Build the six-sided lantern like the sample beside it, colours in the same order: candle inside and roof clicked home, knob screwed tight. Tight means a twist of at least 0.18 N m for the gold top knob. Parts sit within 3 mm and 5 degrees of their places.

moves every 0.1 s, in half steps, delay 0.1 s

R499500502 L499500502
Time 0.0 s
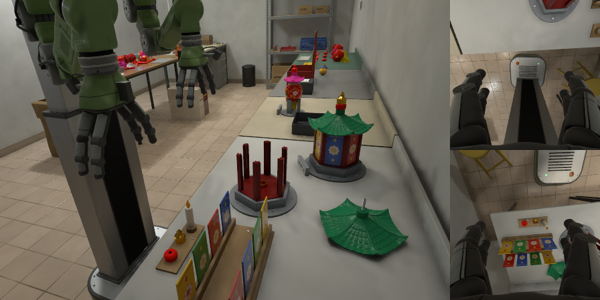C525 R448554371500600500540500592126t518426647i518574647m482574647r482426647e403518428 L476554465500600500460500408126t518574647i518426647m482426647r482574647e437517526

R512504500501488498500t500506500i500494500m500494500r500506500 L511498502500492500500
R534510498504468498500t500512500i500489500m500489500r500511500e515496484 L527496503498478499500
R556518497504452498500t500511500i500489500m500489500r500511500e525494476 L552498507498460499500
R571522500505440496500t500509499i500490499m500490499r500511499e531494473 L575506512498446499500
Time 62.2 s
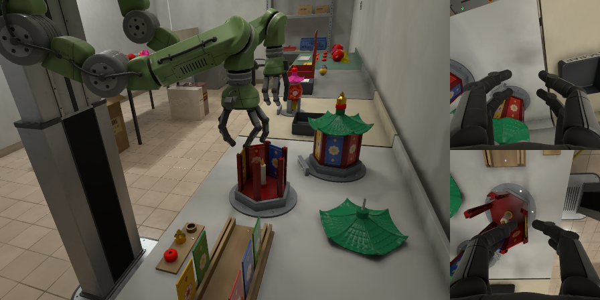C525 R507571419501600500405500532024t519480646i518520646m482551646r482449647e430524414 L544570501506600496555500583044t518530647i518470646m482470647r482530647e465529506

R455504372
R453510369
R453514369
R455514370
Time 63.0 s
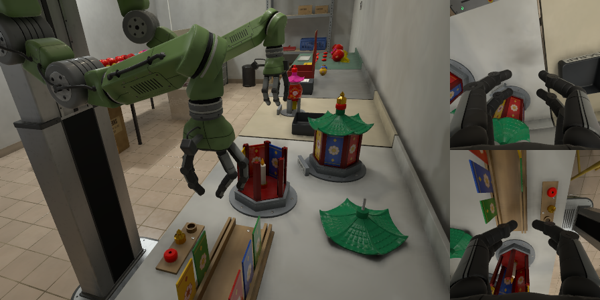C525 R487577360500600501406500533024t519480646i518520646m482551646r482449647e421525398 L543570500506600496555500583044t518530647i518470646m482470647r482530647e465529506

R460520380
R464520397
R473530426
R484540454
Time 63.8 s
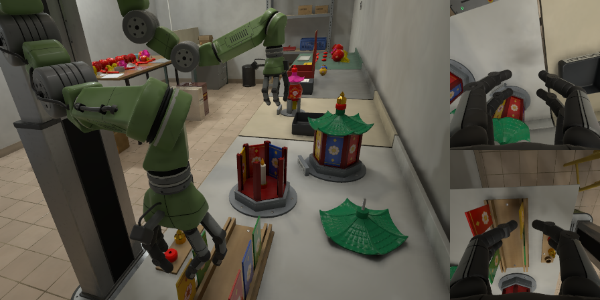C525 R479590335500600500406500533024t519480646i518520646m482551646r482449647e422526387 L543570500506600496555500583044t518530647i518470646m482470647r482530647e465529506

hold
hold
hold
hold
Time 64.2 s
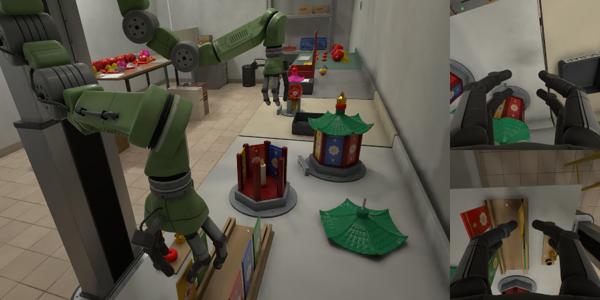C525 R479590336500600500406500533024t519480646i518520646m482551646r482449647e422527388 L543570500506600496555500583044t518530647i518470646m482470647r482530647e465529506

hold
R501500503
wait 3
R503498502
R509496501500502500500
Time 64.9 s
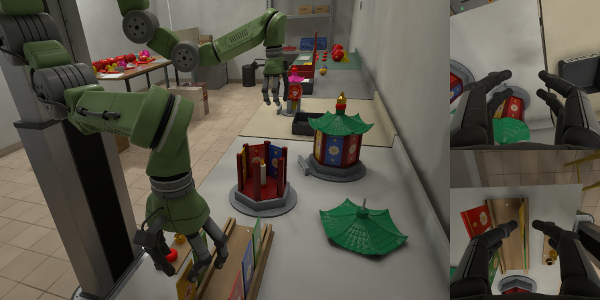C525 R480590336500600500406500533024t519480646i518520646m482551646r482449647e422527388 L543570500506600496555500583044t518530647i518470646m482470647r482530647e465529506

R507496500
hold
hold
hold
Rt500515498i500486498
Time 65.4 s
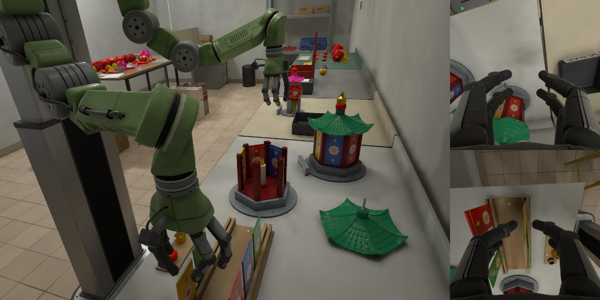C525 R481590336500600500406500534024t519480646i518520646m482551646r482449647e423526387 L543570500506600496555500583044t518530647i518470646m482470647r482530647e465529506

hold
Rt500512499i500487498
R499500502
Rt499505500i500491498
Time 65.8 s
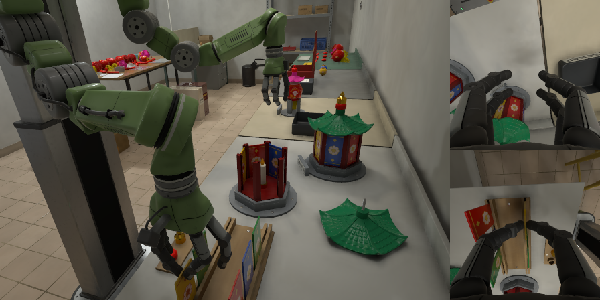C525 R481590336500600500406500534000t519493645i518509646m482551646r482449647e423526387 L543570500506600496555500583044t518530647i518470646m482470647r482530647e465529506

Rt499507498i500487496
Rt499509497i500484494
Rt499510495i500482492
Rt499512493i500481490
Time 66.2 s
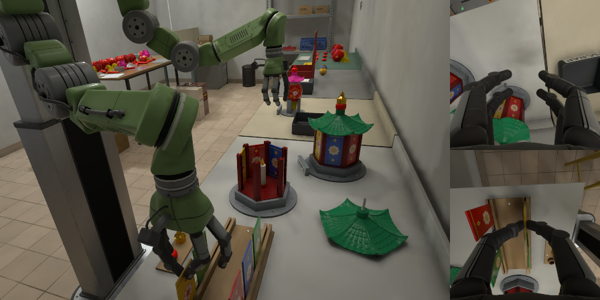C525 R481590336500600500406500534000t518494646i518507646m482551646r482449647e423526387 L543570500506600496555500583044t518530647i518470646m482470647r482530647e465529506

Rt500513492
hold
hold
R497476501
R499450502
